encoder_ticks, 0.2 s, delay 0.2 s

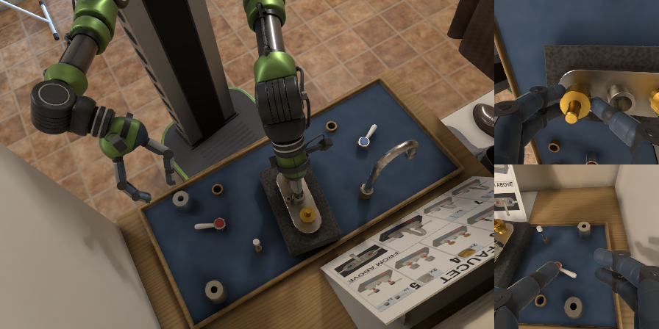R joints 43 -20 122 60 -91 41, 439 -336 210, 76 -7 -65, -10 -100 0, 38, tips 0 -28 145, 12 27 146, -12 27 147. L joints -34 25 67 -6 -61 -169, 559 -96 104, -12 7 -99, 90 -42 -14, 26, tips 0 23 145, 12 -20 146, -12 -20 147. Torso joints 804. Base. Camera 833 -324 914, -40 19 -90, 63 76 -12
2536,1815,3439,2732,1008,2517,38,0,-28,145,12,27,146,-12,27,147,1657,2329,2815,1977,1356,121,26,0,23,145,12,-20,146,-12,-20,147,804,0,0,2048

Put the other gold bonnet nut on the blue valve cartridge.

2537,1815,3440,2732,1007,2517,38,0,-28,145,12,27,146,-12,27,147,1655,2331,2812,1960,1354,156,31,0,25,145,12,-23,146,-12,-24,147,804,0,0,2048
